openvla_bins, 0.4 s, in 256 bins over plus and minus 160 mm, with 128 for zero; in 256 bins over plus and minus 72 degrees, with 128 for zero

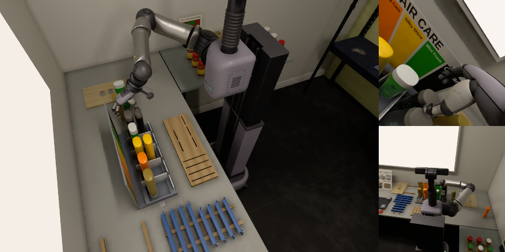R -263 -60 983, -2 61 79, -92 30 -26, 58, tips 13 4 105, 20 75 106, 5 75 106, -8 34 55. Base. Camera 955, 1 -60 -80

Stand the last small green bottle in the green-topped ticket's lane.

93 62 184 129 127 127 184 128 128 128 128 128 128 128 128 128 128 128 128 128 128 128
